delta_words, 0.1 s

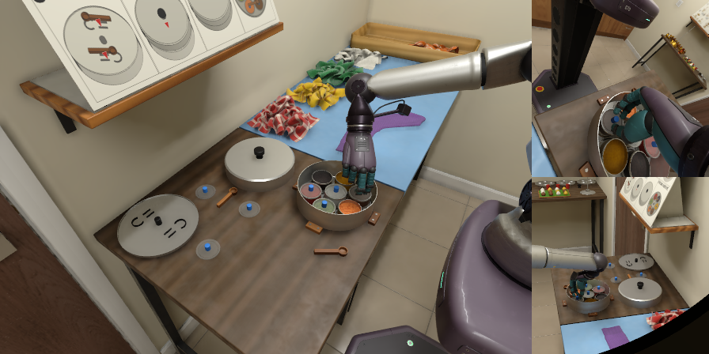R 227 561 578, 2 100 -1, -10 -1 -100, 17, tips 15 31 124, 24 64 126, 6 63 125, -10 42 57, -22 41 52. Base. Camera 1465, -2 67 74, 100 3 0

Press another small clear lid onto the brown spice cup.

R left 19 up 27 away 1 cw 2 open 6t500497500i499502500m501503501r500498504l501499505 B500500500
